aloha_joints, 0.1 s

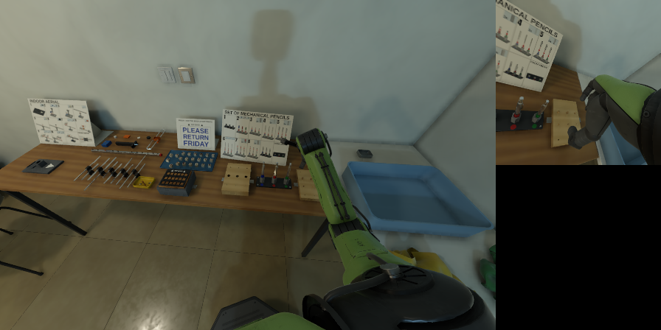R joints 25 31 107 -103 44, 542 -402 249, 6 -7 -100, 63 -77 9, 39, tips 15 9 115, 15 84 116, 7 43 74, -10 40 66. Torso joints 760. Base. Head -17 45. Camera 128 -24 737, 67 -20 -71, -29 -96 0
[0.439, 0.546, 1.870, -1.800, 0.776, 0.41, 0.015, 0.009, 0.115, 0.015, 0.084, 0.116, 0.007, 0.043, 0.074, -0.010, 0.040, 0.066, 0.760, 0.000, 0.000, 0.000, -0.293, 0.791]

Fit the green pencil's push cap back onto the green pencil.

done
